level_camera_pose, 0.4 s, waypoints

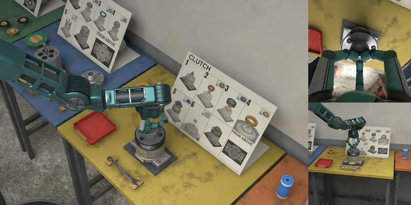R -14 1204 1027, 0 100 0, 50 0 -86, 9, tips 0 -12 136, 11 6 136, -11 7 135. Camera 2177, 0 72 69, 100 0 0
R496801507500600500550500414009t500500500i500500500m500500500

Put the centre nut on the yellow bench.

R496798507500600500544500410000t500504497i494496495m504497498
